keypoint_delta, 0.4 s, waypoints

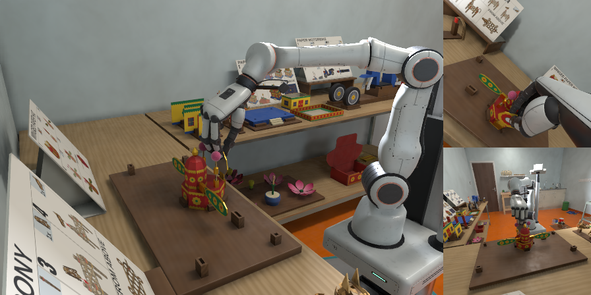R -2 377 916, -9 100 4, -83 -5 -56, 0, tips 21 55 176, 33 75 177, 8 73 178, -15 61 79, -31 59 72. Base. Camera 542, 0 37 93, 100 0 0

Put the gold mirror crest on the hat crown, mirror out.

R500509500504501502497501497t501517494i499492497m499491495r500501500l501500500 B500500500
